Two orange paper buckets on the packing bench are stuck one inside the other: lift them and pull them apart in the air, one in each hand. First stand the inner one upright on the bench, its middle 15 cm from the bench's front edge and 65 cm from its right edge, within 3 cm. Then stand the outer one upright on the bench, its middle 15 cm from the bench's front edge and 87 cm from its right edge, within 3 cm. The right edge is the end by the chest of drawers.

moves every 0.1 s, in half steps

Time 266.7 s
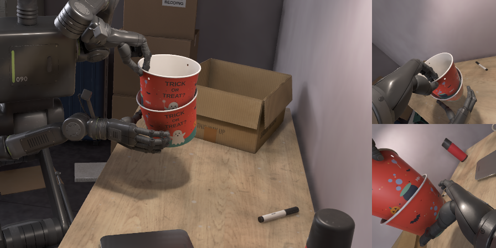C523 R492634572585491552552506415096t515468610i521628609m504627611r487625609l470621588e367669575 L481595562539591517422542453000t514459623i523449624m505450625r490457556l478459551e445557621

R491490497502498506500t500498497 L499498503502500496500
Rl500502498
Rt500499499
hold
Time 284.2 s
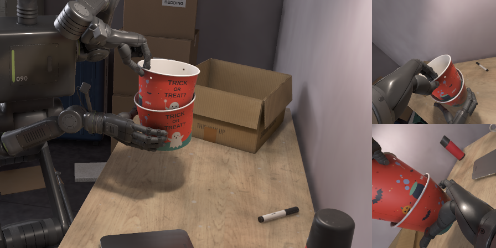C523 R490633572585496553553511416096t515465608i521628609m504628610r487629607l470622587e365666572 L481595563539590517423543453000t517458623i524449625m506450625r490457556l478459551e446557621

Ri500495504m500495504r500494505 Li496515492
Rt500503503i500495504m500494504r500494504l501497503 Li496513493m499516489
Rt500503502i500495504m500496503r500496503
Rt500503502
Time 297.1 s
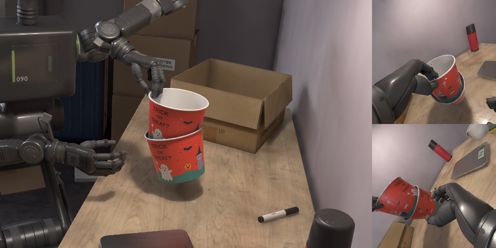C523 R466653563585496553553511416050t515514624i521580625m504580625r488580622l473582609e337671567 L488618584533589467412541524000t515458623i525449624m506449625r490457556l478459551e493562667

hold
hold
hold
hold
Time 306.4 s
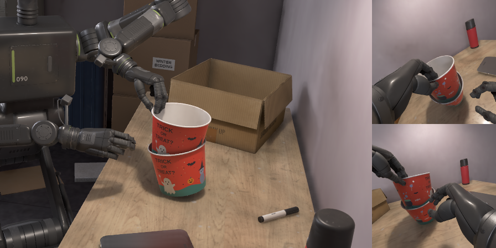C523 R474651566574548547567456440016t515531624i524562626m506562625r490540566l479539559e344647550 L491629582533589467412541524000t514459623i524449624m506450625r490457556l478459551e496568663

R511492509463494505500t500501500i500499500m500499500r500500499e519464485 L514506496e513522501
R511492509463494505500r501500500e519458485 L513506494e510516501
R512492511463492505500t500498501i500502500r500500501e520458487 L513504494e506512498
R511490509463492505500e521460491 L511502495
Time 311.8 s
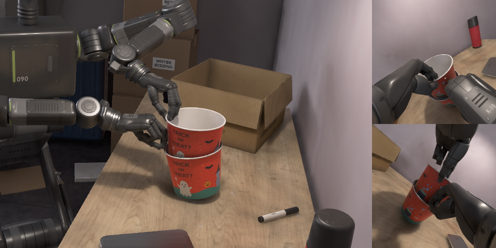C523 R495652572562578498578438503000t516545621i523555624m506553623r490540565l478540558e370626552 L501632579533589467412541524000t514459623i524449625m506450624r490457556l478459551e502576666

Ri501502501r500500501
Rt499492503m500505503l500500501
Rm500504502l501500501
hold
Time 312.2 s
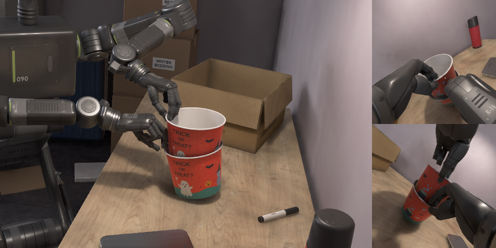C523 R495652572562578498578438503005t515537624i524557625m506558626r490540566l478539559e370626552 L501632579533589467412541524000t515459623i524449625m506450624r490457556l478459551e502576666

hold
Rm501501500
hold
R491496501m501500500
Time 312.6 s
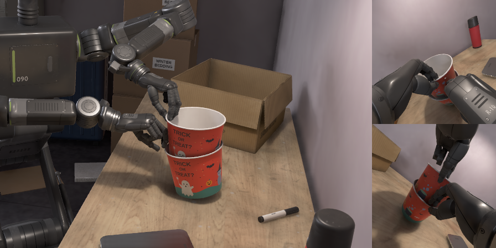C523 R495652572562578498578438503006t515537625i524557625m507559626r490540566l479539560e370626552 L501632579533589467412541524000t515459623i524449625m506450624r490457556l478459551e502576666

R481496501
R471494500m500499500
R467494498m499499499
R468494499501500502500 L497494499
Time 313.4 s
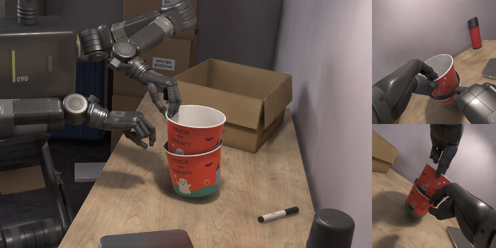C523 R487651572561579502579439495006t515537625i524557625m506558625r490540566l479539560e363628549 L501629579533589467412541524000t515459623i524449625m506450624r490457556l478459551e501575666

R494500494531514499500 L497482499
R494498494534516501500 L497482499
R494498494536518500500 L496482498500498500500
R494498499536518500500 L496482498
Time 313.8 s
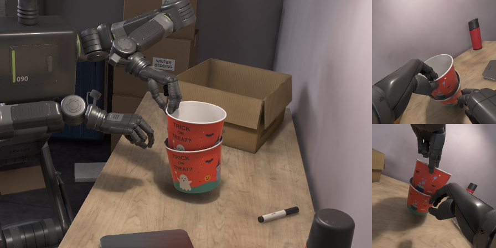C523 R486651571562577514577443471006t515537625i524557625m506558625r490540566l479539560e361635550 L500626579533589467412541524000t515459623i524449625m506450624r490457556l478459551e501574667

R493500497536518500500 L498482497500498500500
R493498497536518500500 L498482497501498502500
R495500496537518502500 L497482495501496502500
R495498496536518500500 L496482493501496502500
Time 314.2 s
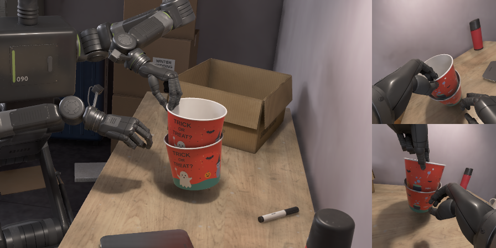C523 R485651571564572526572455448006t515537625i524557625m506558625r490540566l479539560e361641552 L500623578532589468411540522000t515459623i524449625m506450624r490457556l478459551e500573666

R495500496538518499500 L497482492500496500500
R493502497538518499500 L497484492500496500500
R495500496536518500500 L496484493499496503500
R495498496536518500500 L497484492499494503500
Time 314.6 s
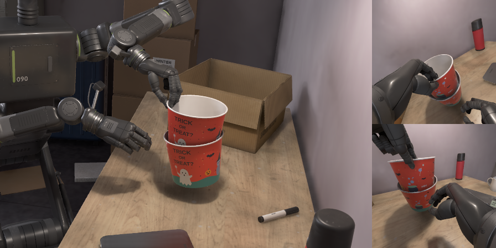C523 R485651570568564535564471429006t515537625i524557625m506558625r490540566l479539560e361648555 L500620576531590469410538519000t515459623i524449625m506450624r490457556l478459551e499571664

R496500498536518500500 L497484492499494503500
R494500499537518497500 L496486491501494502500
R496500498537518497500 L496486491501496502500
R496500498538518499500 L496486491499496503500
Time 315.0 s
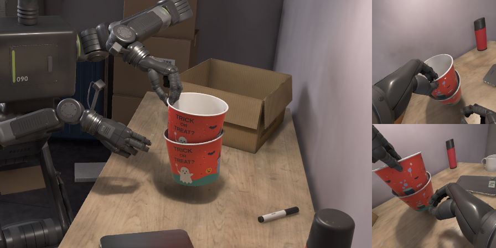C523 R485651570574553542554492416006t515537625i524557625m506558625r490540566l479539560e362654559 L500618574531591471408536516000t515459623i524449625m506450624r490457556l478459551e497570662

R496500498536516500500 L497484492499496503500t505473487i495518490m499516489
R496500498537516497500 L497484492499494503500
R496502498537518497500 L497486492501494502500
R496502498535518498500e502506506 L496486491501496502500
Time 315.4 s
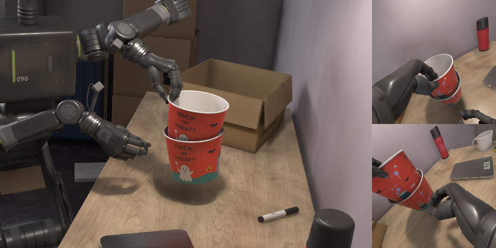C523 R485651569579541545543514411006t515537625i524557625m506558625r490540566l479539560e362659563 L500616572530591473407534513000t514459623i523449624m506450624r490457556l478459551e496569660

R497500499535516498500e499496496 L496486491501496502500
R496500498538516499500e499490491 L497486492499496503500
R497502499539518498500e501496497 L497488495499496503500
R499500498537518497500e499492496 L497488495501496502500
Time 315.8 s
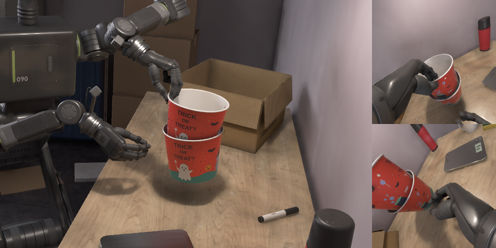C523 R485651569585528544533538413006t515537625i524557625m506558625r490540566l479539560e362658562 L500614571528592473406532510000t514459623i523449624m506450624r490457556l478459551e495568658

R498502501537516497500 L497490495500496500500
R497500499537516497500e501502502
R497502499538516496500e502500499 L497496499
R499498498537516497500e501494494 L498496501500500500500
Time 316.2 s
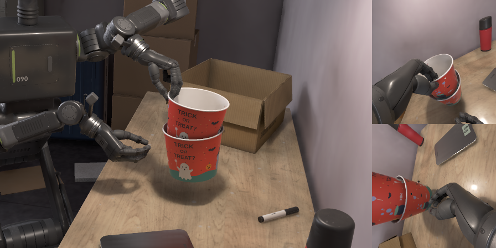C523 R485652568591515540524559423006t515537625i524557625m506558625r490540566l479539560e362658563 L500613570529592474406532509000t514459623i523449624m506450624r490457556l478459551e494568657

R500500500537516497500e502494496
R500500500537516497500
R500500500536516496500e503500501
R501500502537516495500e503500501
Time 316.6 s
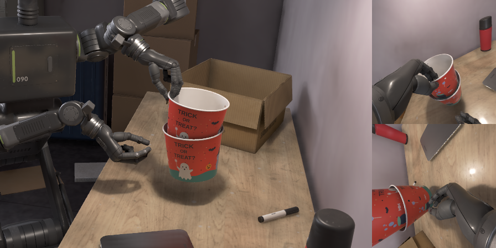C523 R486652568595503531517577438006t515537625i524557625m506558625r490540566l479539560e363658563 L500613570529592474406532509000t514459623i523449624m506450624r490457556l478459551e494568657

R501500502538516496500
R501500502538516496500e504500502
R500500500537516495500
R500498500537516495500e503506508
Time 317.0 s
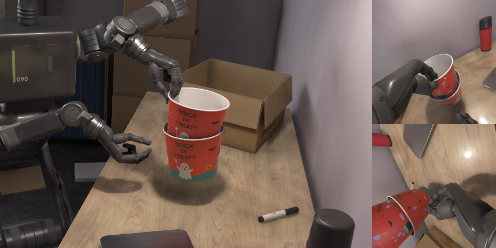C523 R487652567598493519514590459006t515537625i524557625m506558625r490540566l479539560e364658563 L500613570529592474406532509000t514459623i523449624m506450624r490457556l478459551e494568657

R501502502538516496500e503502505
R503498501538516496500
R503500501537514495500e507508510
R501500502536514496500e506508508
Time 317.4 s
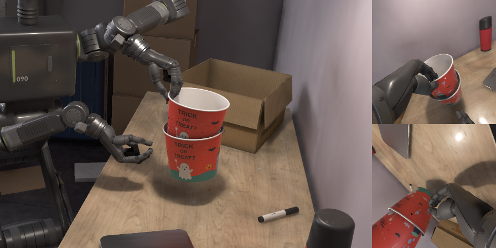C523 R488652567599487506514598484006t515537625i524557625m506558625r490540566l479539560e365660565 L500613570529592474406532509000t514459623i523449624m506450624r490457556l478459551e494568657

R501498502531512496500e503498501
R501498502524510496500 L496496501
R498498501517508496500e503500501
R498498501
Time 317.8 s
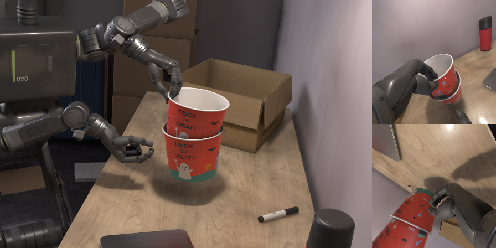C523 R488652567599485498515599498006t515537625i524557625m506558625r490540566l479539560e365660566 L500613570529592474406532509000t514459623i523449624m506450624r490457556l478459551e494568657

R497496499503502501500
hold
hold
hold
hold
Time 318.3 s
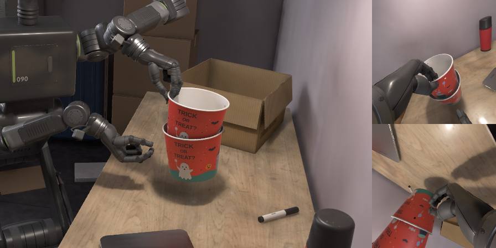C523 R488652567599485496515599499006t515537625i524557625m506558625r490540566l479539560e365660565 L500613570529592474406532509000t514459623i523449624m506450624r490457556l478459551e494568657

hold
Rt500498500i500503501
Rt500484503i502521502m501510502r500500503
Rt499460500i502547497m500535501r499507526l501499512
Rt499441490i501557489m499553494r496539547l497516538
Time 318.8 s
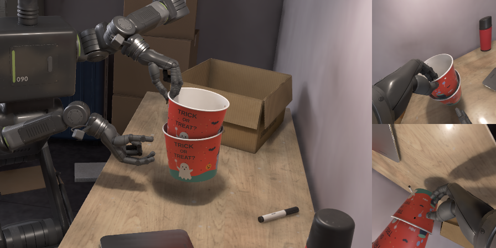C523 R488652567599485496515599499056t514512627i526589626m507578627r492542582l480538567e365660565 L500613570529592474406532509000t514459623i523449624m506450624r490457556l478459551e494568657

Rt499446483i498550481m497560482r494578538l492556542 Lm499515490
Rt500463481i495529484r498583512l488584512
Rt501482487i496515489r502550495l492568490
Rm500507495r503516494l498533482
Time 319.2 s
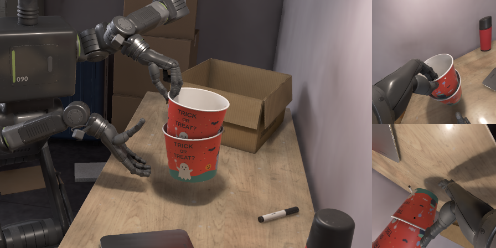C523 R488652567599485496515599499096t514465608i522628608m504629610r486624608l468618591e365660565 L500613570529592474406532509000t515459623i523449624m506450624r490457556l478459551e494568657

Rr501508496l501509491
Rl501505495
R500498500499500498500l500504496
R504498499498498497500
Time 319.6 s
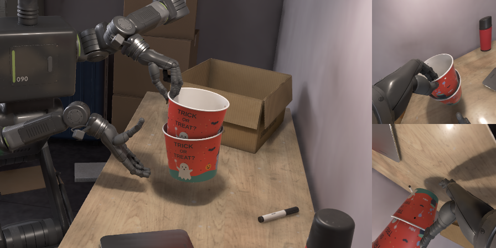C523 R489652567599485497515599498096t515464607i521630607m504630608r487631605l469625584e365660566 L500613570529592474406532509000t515459623i523449624m506450624r490457556l478459551e494568657

R507498500497498495500
R511498498497498495500
R511500498495500496500
R511498498494500494500
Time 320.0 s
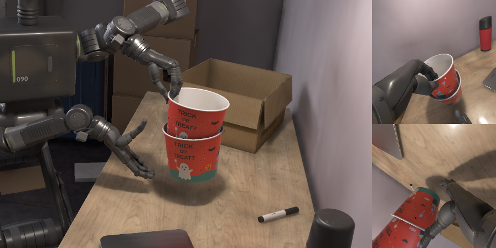C523 R491652566598481498518598495096t515464607i521630607m504630608r487631605l469624585e367660566 L500613570529592474406532509000t515459623i523449624m506450624r490457556l478459551e494568657

R512498499494498494500
R511500498495498496500
R511498498495498496500
R511500498494500494500
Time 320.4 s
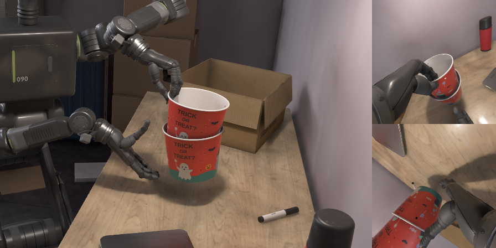C523 R494652566598479500521597493096t515464607i521630607m504630608r487631605l469624585e368660567 L500613570529592474406532509000t515459623i523449624m506450624r490457556l478459551e494568657

R511498498494498494500
R511500498495498496500
R513498498497498495500
R517498501497500495500
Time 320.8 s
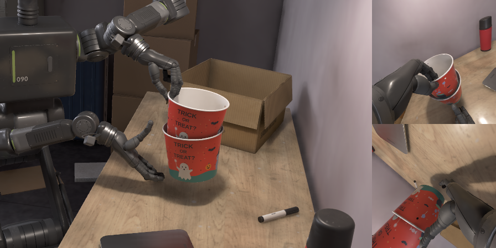C523 R497653565597475502525596489096t515464607i521630607m504630608r487631605l469624585e370659568 L500613570529592474406532509000t515459623i523449624m506450624r490457556l478459551e494568657

R517496501
R517494501
R516494502
R514494500e516482499
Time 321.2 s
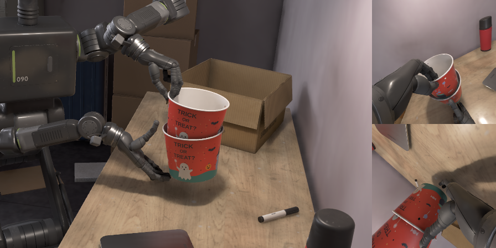C523 R501652565597474502526596488096t515464607i521630607m504630608r487631605l469624585e373658569 L500613570529592474406532509000t515459623i523449624m506450624r490457556l478459551e494568657

R513492501e513478491
R509490499e509478489
R503492501e506484491
R500492500e502490496
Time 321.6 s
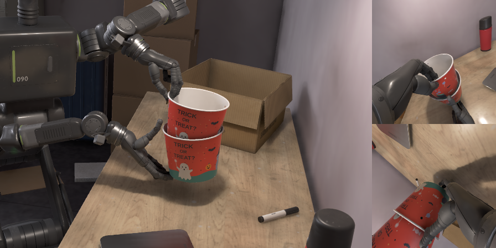C523 R503651565597474502526596488096t515464607i521630607m504630608r487631605l469624585e375654567 L500613570529592474406532509000t515459623i523449624m506450624r490457556l478459551e494568657

hold
hold
hold
hold
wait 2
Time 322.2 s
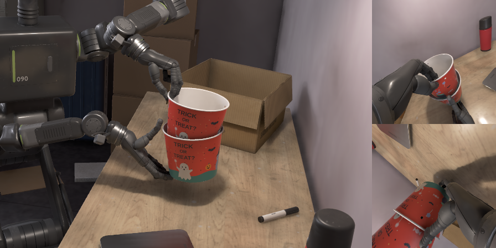C523 R503651565597474502526596488096t515464607i521630607m504630608r487631605l469624585e375654567 L500613570529592474406532509000t515459623i523449624m506450624r490457556l478459551e494568657

hold
hold
R498496501
R498492501e502488492
R498490501e501482487
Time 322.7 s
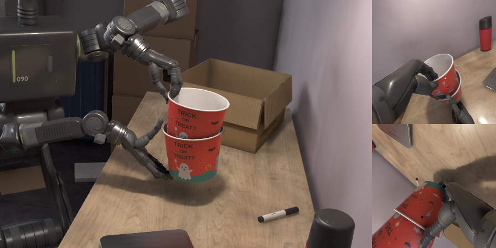C523 R504650565597474502526596488096t515464607i521630607m504630608r487631605l469624585e375653567 L500613570529592474406532509000t515459623i523449624m506450624r490457556l478459551e494568657

R498490501e501482487
hold
Ri500499501
hold
Rt500505504m500495504r501494505l502495506
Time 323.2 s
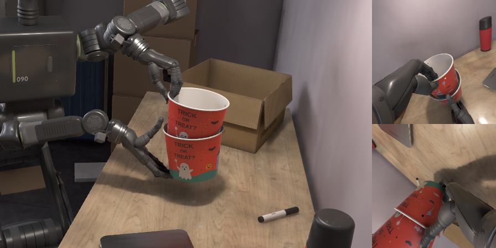C523 R504650565597474502526596488096t515464607i521631606m504630608r487631605l470624585e375651565 L500613570529592474406532509000t515459623i523449624m506450624r490457556l478459551e494568657

Rt500505505
Rm500495504r500494505l502495505
Rt500503503m500495504r500499501l501495505
Rt500502502m499500500l500495505
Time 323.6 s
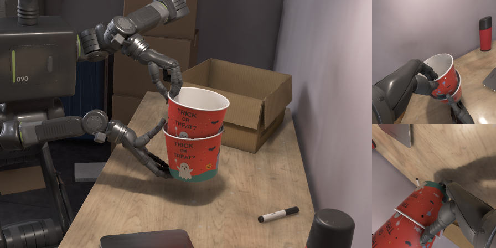C523 R504650565597474502526596488096t515469612i521630607m504624613r487626609l472616594e375651565 L500613570529592474406532509000t515459623i523449624m506450624r490457556l478459551e494568657

Rt500503502m500501499l500494505
hold
Rt500503501l500495504
Rt500502501l500495503
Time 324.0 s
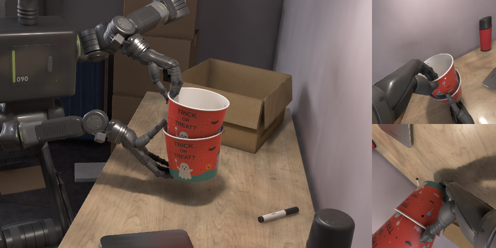C523 R504650565597474502526596488096t515472614i521630607m504626612r487626609l472610598e375651565 L500613570529592474406532509000t515459623i523449624m506450624r490457556l478459551e494568657

Rt500502501r500499500l500496503
Rl500495504
Rt500501501
Rt500502501l500496503
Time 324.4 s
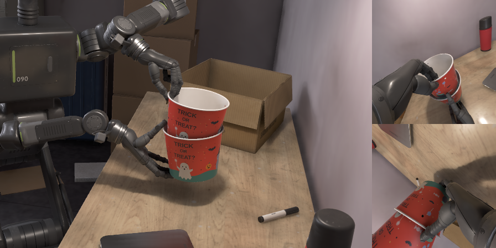C523 R504650565597474502526596488096t515474615i521630607m504626612r487626609l472604602e375651565 L500613570529592474406532509000t515459623i523449624m506450624r490457556l478459551e494568657

hold
Rt500502501
Ri500497502m500499501l500515489
Rt500510504i499493504m500496501r500498501l499518486
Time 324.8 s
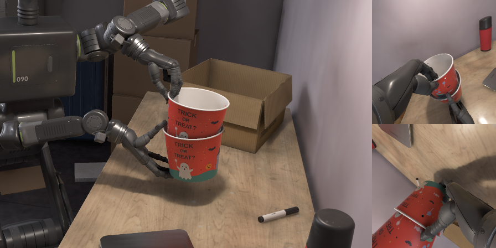C523 R504650565597474502526596488096t515475615i521630607m504626612r487626609l472604603e375651565 L500613570529592474406532509000t515459623i523449624m506450624r490457556l478459551e494568657

Rt500519507i499489506m500493502r500496502
Rt501521507i499489506
Rt500521507i500488507m500493503r500496502l500502498
hold
Rl500501499
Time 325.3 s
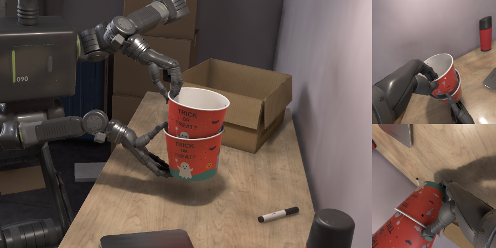C523 R504650565596474502526596488096t515480618i521627608m504622613r487624610l472617593e375651565 L500613570529592474406532509000t515459623i523449624m506450624r490457556l478459551e494568657

Ri500489506r500497502
Rr500497502l500501499
hold
hold
Rm500496502r500497502 L496494501
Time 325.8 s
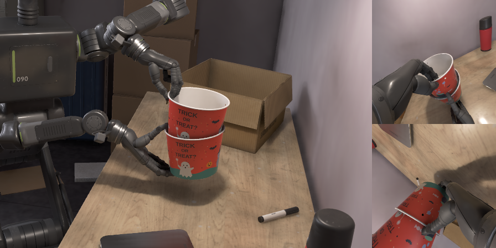C523 R504650565596474502526596488096t515484619i521624611m504619615r487622611l472616593e375651565 L500613570529592474406532509000t515459623i523449624m506450624r490457556l478459551e494568657

L496492501
Rr500497502 L496490501
Rt501515505l499500500 L498488501
Rt501516505i500493504r500497501 L498486501t504473487i495518490m499515491
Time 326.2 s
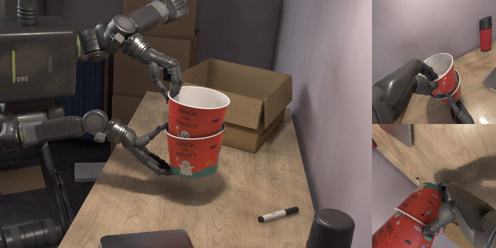C523 R504649565596473502527596488096t515485620i521622612m504617616r488619613l472616593e375651565 L500612570529592474406532509000t514459623i523449624m506450624r490457556l478459551e494568657

R497500499m499498501r500498501 L497486502
Rt501516504m499498501 L496486501
Rt501517504i500494503m500497501l501500500 L496484501
Rt501517504i500494503m500497501
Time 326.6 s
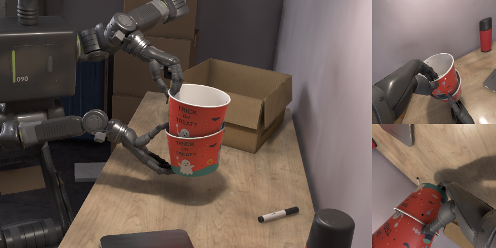C523 R504649565596473502527596488096t515486620i521620613m504616617r488618614l472615594e375651565 L501611570529592474406532509000t514459623i524450624m505450625r490457556l478459551e494567657

Rt501517504i500494503r499498501
Rt501518504i500494503m500497501r500500501
Rm500497502l499499501
Rt500517504i500494503m500497502r500499501
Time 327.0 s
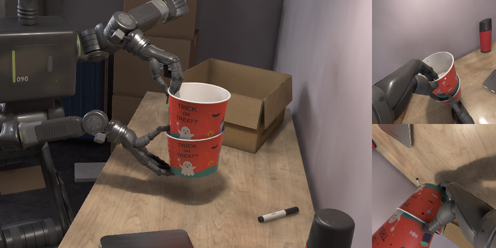C523 R504650565597474502526596488096t516491622i521621613m504616618r487619614l472615595e375651565 L500610570529592474406532509000t514459623i524450624m505450625r490457556l478459551e494567657

Ri500492504m500496502r500495502
Ri500491504r500494502l500499501
Rt500514502m500495501r500495502 L498500501
hold
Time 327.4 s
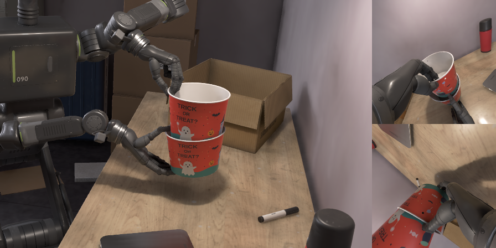C523 R504650565597474502526596488096t516493622i521619614m504614618r487616615l472614596e375651565 L500610570529592474406532509000t514459623i524450624m505450625r490457556l478459551e494567657

hold
Rt499513502r500496502 L496498501
Rr500495502
Ri500493504l500499501
R498498501t499509501i500494503r500495503
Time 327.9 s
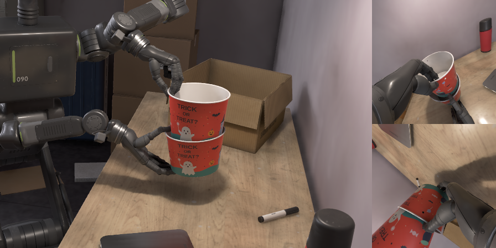C523 R504650565597474502526596488096t515495623i521618615m504613618r487614616l472613596e375651565 L500610570529592474406532509000t514459623i524450624m505450625r490457556l478459551e494567657

R498502501t499508501i500495503m501498501
R498506501t499507501r500495503
R497508499t499506501i500497502r500493503
R497508499m500498501l500499501
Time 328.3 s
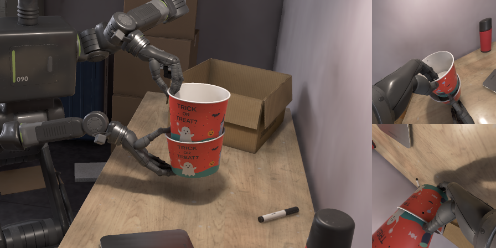C523 R504651565597474502526596488096t515493622i521618616m504613619r487613618l472612596e375651565 L500610570529592474406532509000t514459623i524450624m505450625r490457556l478459551e494567657

R498510501
R498512501r501495502
R498510501
R497506499m500499501
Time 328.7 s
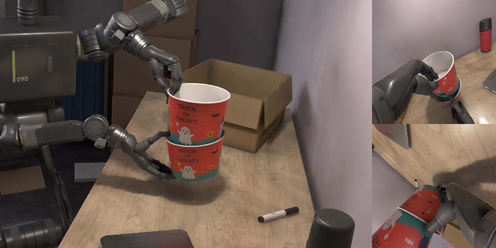C523 R504654565597474502526596489096t515492622i521617616m504612620r487612618l472611597e375653566 L500610570529592474406532509000t514459623i524450624m505450625r490457556l478459551e494567657

Ri500498501l500499500
Rt500508502
Rr500494502l500499500
hold
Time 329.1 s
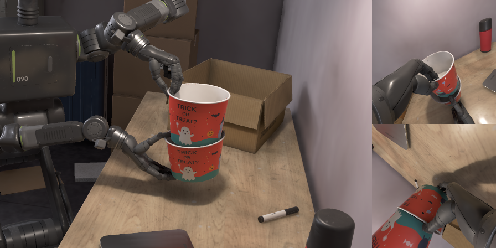C523 R504654565597474502526596488096t515492622i521618616m504612620r487613618l472610598e375653566 L500610570529592474406532509000t514459623i524450624m505450625r490457556l478459551e494567657

Rt499509502m500498501r500493503l500500501
hold
Rr501494502
Rt499510502i500497501r501495502
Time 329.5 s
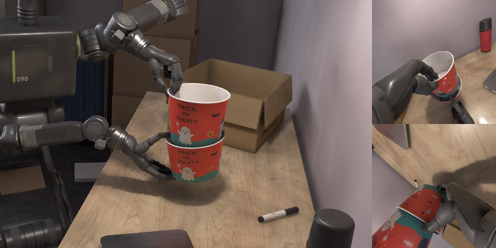C523 R504654565597474502526596488096t515492622i521618616m504612621r487612619l472610598e375653566 L500610570529592474406532509000t514459623i524450624m505450625r490457556l478459551e494567657

hold
hold
L497492502
L497484502
